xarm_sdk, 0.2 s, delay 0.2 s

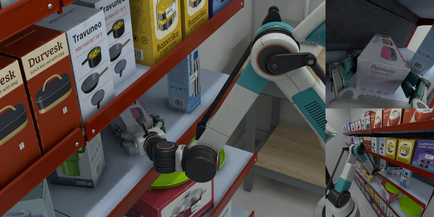R 729 44 77, 80 -56 -21, -57 -82 0, 110. Camera -84 1085 1021, 47 -69 -56, -85 -53 -6
arm.set_servo_cartesian([729.5, 43.9, 76.6, 179.5, -78.0, -34.2])
arm.set_gripper_position(779)

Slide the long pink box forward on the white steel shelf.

arm.set_servo_cartesian([731.0, 42.7, 76.1, 181.5, -78.0, -36.2])
arm.set_gripper_position(567)
